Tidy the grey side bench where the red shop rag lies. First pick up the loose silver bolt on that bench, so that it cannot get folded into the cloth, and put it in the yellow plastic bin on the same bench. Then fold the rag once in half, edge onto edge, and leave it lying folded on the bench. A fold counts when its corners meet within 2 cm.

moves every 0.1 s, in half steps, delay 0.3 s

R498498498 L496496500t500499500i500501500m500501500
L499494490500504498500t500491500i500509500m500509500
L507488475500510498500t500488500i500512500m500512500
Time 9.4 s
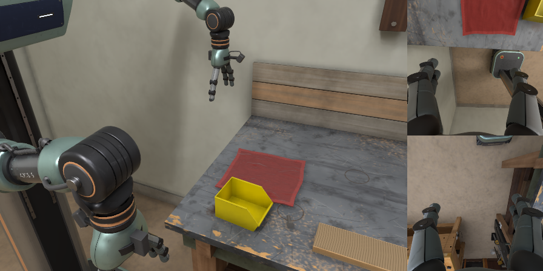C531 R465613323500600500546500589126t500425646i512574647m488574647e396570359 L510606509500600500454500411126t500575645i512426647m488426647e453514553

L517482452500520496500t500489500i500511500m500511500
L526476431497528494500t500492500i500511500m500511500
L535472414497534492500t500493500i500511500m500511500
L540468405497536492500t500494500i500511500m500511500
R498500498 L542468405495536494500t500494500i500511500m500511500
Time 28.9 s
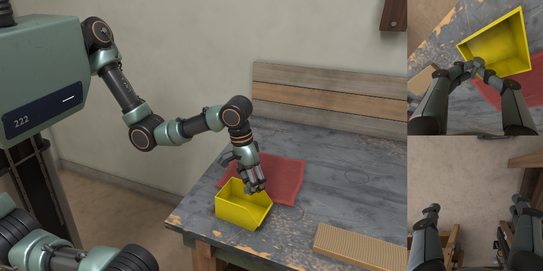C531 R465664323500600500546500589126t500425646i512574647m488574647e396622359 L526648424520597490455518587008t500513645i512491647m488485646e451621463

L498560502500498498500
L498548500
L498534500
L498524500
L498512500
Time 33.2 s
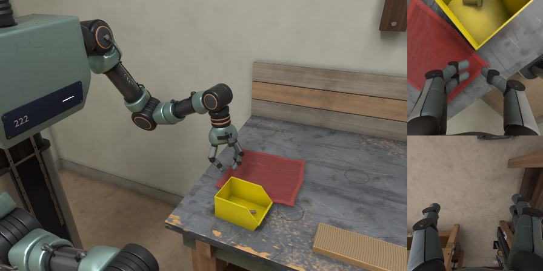C531 R465664323500600500546500589126t500425646i512574647m488574647e396622359 L512653458511599493405508470021t500519646i512482647m488481647e444624503

L497502506502492504500
L498498500
L498498498500500500500
hold
hold
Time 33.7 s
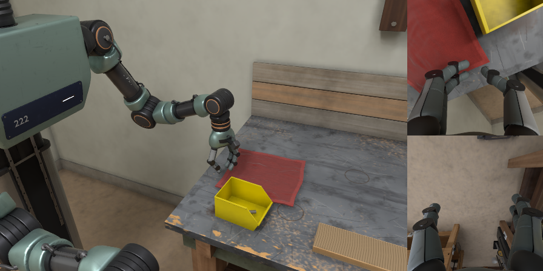C531 R465664323500600500546500589126t500425646i512574647m488574647e396622359 L510657463505600498414503449021t500519646i512482647m488481647e443624506

L498512500t500508500i500492500m500492500
L498526498502500504500t500510500i500490500m500491500
L498542496503500506500i500492500
L500546496503500506500
L498542498502500504500
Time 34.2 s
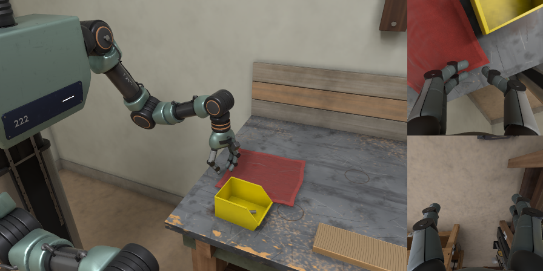C531 R465664323500600500546500589126t500425646i512574647m488574647e396622359 L509659463505600498414503449028t500523646i512478647m488478647e443624506

L498530498
L498522500500500502500
L498518500
L498510500
Lm500499500
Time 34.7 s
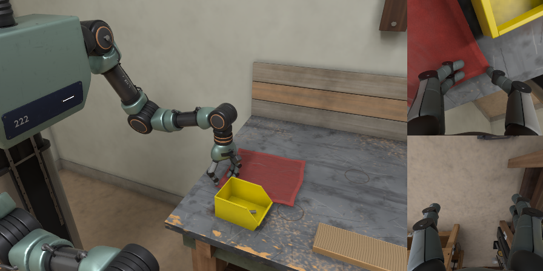C531 R465664323500600500546500589126t500425646i512574647m488574647e396622359 L509670462501600500414500449040t500529646i512472647m488473647e441626501

Lm500499500
hold
L498502500500500500500t500495500i500504500m500504500
Li500505500m500505500
L498504500t500494500
Lt500494500i500505500m500505500
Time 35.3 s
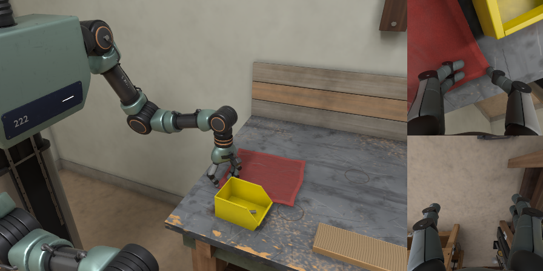C531 R465664323500600500546500589126t500425646i512574647m488574647e396622359 L509671462500600500414500449039t500529646i512472647m488473647e441626500

L496504500t500494500i500505500m500505500
Lt500494500i500505500
Lt500495500i500505500m500505500
Lt500495500i500505500m500505500
L496506500t500495500i500505500
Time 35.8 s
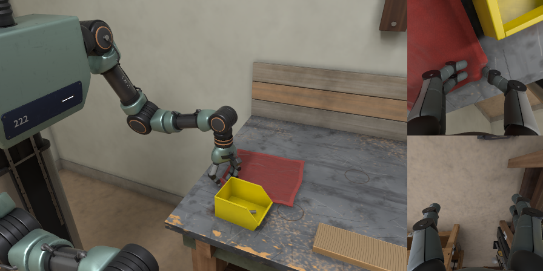C531 R465664323500600500546500589126t500425646i512574647m488574647e396622359 L510671462501600500414501449024t500520646i512479646m488479646e441626500

Lt500495500i500505500m500504500
Lt500495500i500505500m500504500
Lt500495500i500505500m500504500
Lt500495500i500504500m500504500
Lt500495500i500504500m500504500
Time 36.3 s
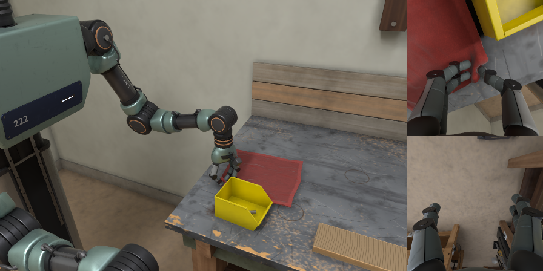C531 R465664323500600500546500589126t500425646i512574647m488574647e396622359 L510671462501600500414501449011t500513646i512485646m488485646e440626500

Lt500495500i500504500m500504500
Lt500495500i500505500m500504500
L498504502t500500499i500505500m500505500
Lt500500499i500501500
Lm500506499
Lm500506499
Lt500494498i500504499m500504499
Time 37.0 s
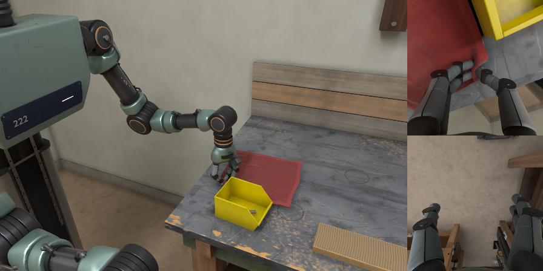C531 R465664323500600500546500589126t500425646i512574647m488574647e396622359 L510671462501600500414500449002t500508646i512489647m488489647e441626500

Lt500486493i500511495m500510495
Lt500478488i500517492m500516492
Lt500476486i500518491m500518491
L496504500t500477487
hold
Li500517492
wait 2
L504482504500498500500
L513464509
L530444515500498500500
L543438521
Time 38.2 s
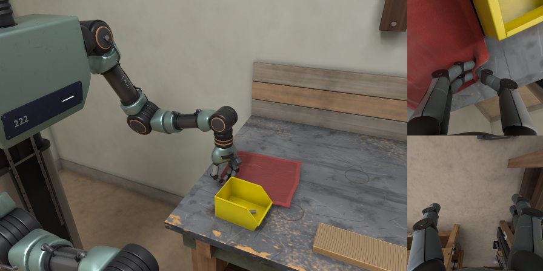C531 R465664323500600500546500589126t500425646i512574647m488574647e396622359 L510671462501600500414500449000t500508645i512491646m488492646e441626500

L560446530500504502500
L571466536500508502500
L577476540500510500500
L579478539500510500500
L579482539500508500500
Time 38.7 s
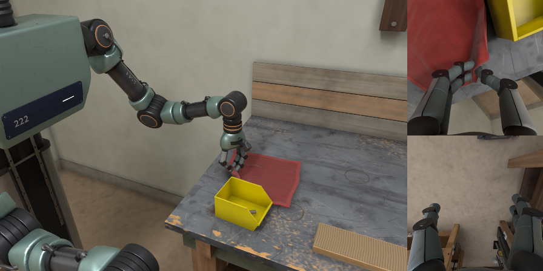C531 R465664323500600500546500589126t500425646i512574647m488574647e396622359 L519660466500600500414500449000t500508645i512492646m488492646e451621503

L581488537500506498500
L579492539500504498500
L579492539
L574496546500498496500
L570498552499494494500
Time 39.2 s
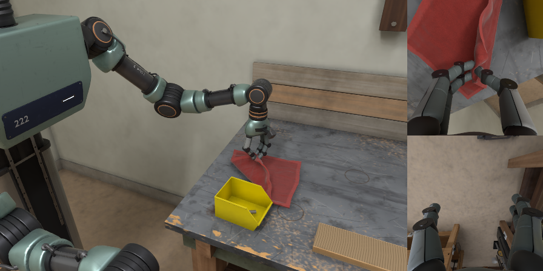C531 R465664323500600500546500589126t500425646i512574647m488574647e396622359 L540655477499600500410499456000t500507645i512492646m488492646e466611502

L565502557499490494500
L563500559497488492500
L545502563497480494500
L522500568498472496500
L495500567500466498500
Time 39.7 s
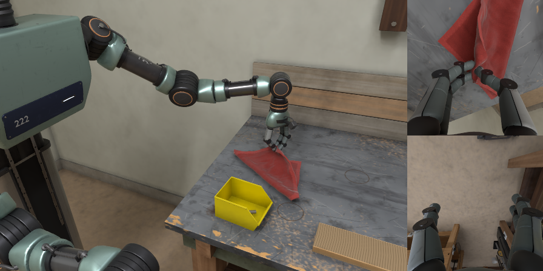C531 R465664323500600500546500589126t500425646i512574647m488574647e396622359 L559655489501600498412500453000t500507645i512492646m488492646e479598497

L473500561500460498500
L451502546498456498500
L439502533498454500500
L446502518498462502500
L461500510498474500500
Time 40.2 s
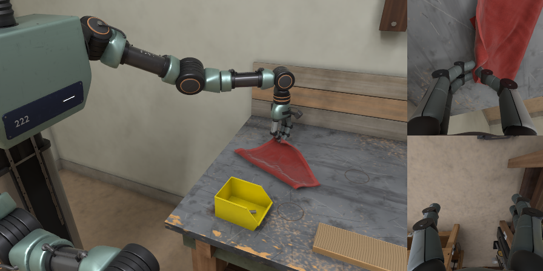C531 R465664323500600500546500589126t500425646i512574647m488574647e396622359 L564656505504600497426501433000t500507645i512492646m488492646e482591503

L478500504500486500500
hold
hold
hold
hold
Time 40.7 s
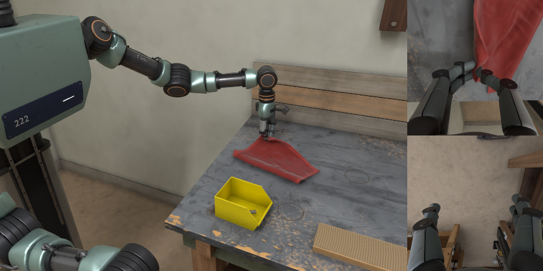C531 R465664323500600500546500589126t500425646i512574647m488574647e396622359 L553657511505600498448500415000t500507645i512492646m488492646e471599516

hold
L496496498
hold
L496496500
L496496500
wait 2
L486498498498492500500
L473500493498484500500
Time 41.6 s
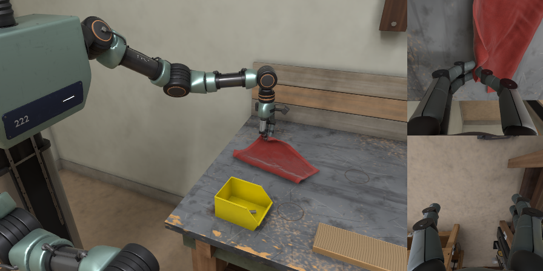C531 R465664323500600500546500589126t500425646i512574647m488574647e396622359 L553657511504600498448500414000t500507645i512492646m488492646e471599516

L458500489500476500500
L448502486498470500500
L442504482498466500500
L442506482498464500500
L446506482498464502500
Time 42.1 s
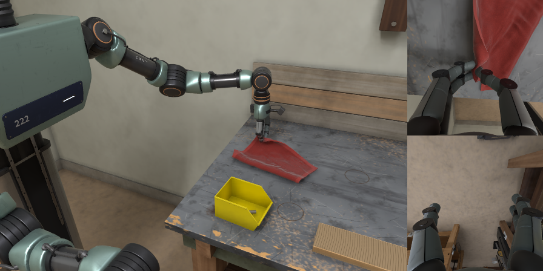C531 R465664323500600500546500589126t500425646i512574647m488574647e396622359 L548658509505600498459500409000t500507645i512492646m488492646e467601521

L454506483496466502500
L466506486498474500500
L477504491498482500500
L487500495
hold
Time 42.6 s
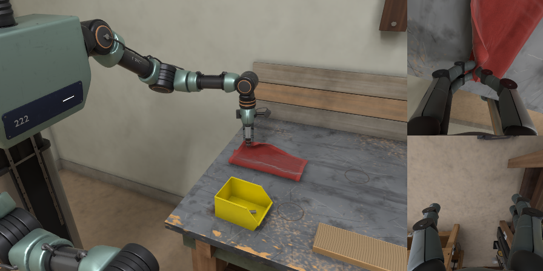C531 R465664323500600500546500589126t500425646i512574647m488574647e396622359 L535660505505600497489498401000t500507645i512492646m488492646e457602531

hold
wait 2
L492498481502496500500
L486498461502492500500
L480502444500488500500
L476504446500482500500
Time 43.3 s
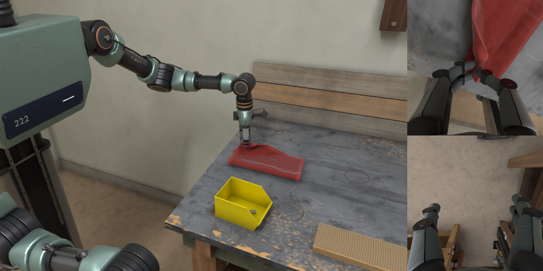C531 R465664323500600500546500589126t500425646i512574647m488574647e396622359 L533660504505600497494497400000t500507645i512492646m488492646e455601533

L474512467500476500500
L477518496500474500500
L484522522498478500500
L492520535498484500500
L498516536500490500500
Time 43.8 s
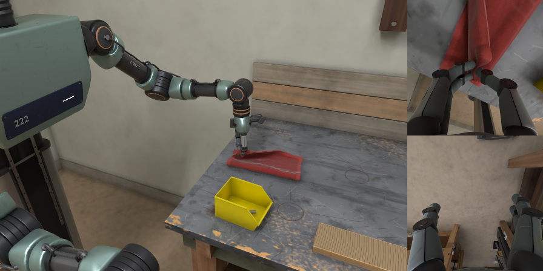C531 R465664323500600500546500589126t500425646i512574647m488574647e396622359 L528662493505600498507498400000t500507645i512492646m488492646e453607527

L499512528500494500500
L498506516500496500500
hold
L498498500
hold
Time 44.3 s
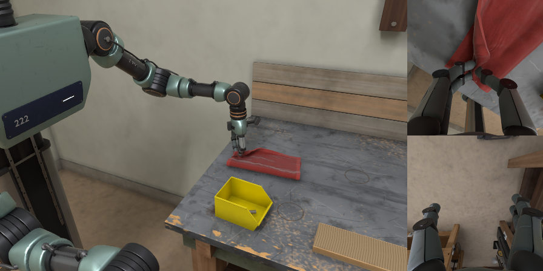C531 R465664323500600500546500589126t500425646i512574647m488574647e396622359 L527667500505600498520497402000t500507645i512493646m488492646e450605532

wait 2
Lt500479488i500516493m500517492
Lt500489493i500508496m500509495
Lt500507499i500492500m500493499
Lt500521501i500481501m500482501
Lt500523501i500479501m500480501
Lt500517501
Lt500506500i500493500m500493500
Li500498500m500498500
